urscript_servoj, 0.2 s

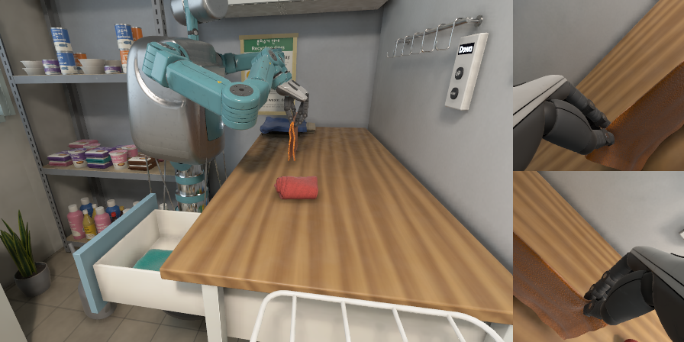R joints 73 28 -64 126 40 -109 75, 455 -84 994, -1 0 -100, 100 2 -1, 0, tips 14 37 125, 22 49 125, 6 49 125. L joints 107 41 -100 129 55 -81 90, 458 120 994, 0 0 -100, -100 6 0, 0, tips 15 -36 125, 21 -51 126, 5 -51 125. Torso joints 291. Base. Camera 487 -1004 1163, -17 92 -36, 98 18 -2
servoj([1.2739, 0.4830, -1.1160, 2.1996, 0.7000, -1.8995, 1.3160]) # right
rq_move(255) # right
set_thumb([0.014, 0.037, 0.125]) # right
set_index([0.022, 0.049, 0.125]) # right
set_middle([0.006, 0.049, 0.125]) # right
servoj([1.8656, 0.7114, -1.7421, 2.2555, 0.9666, -1.4099, 1.5700]) # left
rq_move(254) # left
set_thumb([0.015, -0.036, 0.125]) # left
set_index([0.021, -0.051, 0.126]) # left
set_middle([0.005, -0.051, 0.125]) # left
set_torso([0.291])
set_base([0.000, 0.000, 0.0000])

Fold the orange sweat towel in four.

servoj([1.2734, 0.4827, -1.1156, 2.1991, 0.6994, -1.8998, 1.3150]) # right
set_thumb([0.019, 0.075, 0.105]) # right
set_index([0.018, 0.025, 0.112]) # right
set_middle([0.005, 0.037, 0.119]) # right
servoj([1.8649, 0.7120, -1.7425, 2.2553, 0.9660, -1.4097, 1.5692]) # left
rq_move(255) # left
set_thumb([0.020, -0.074, 0.105]) # left
set_index([0.018, -0.025, 0.112]) # left
set_middle([0.005, -0.039, 0.119]) # left
set_base([0.000, 0.000, 0.0003])
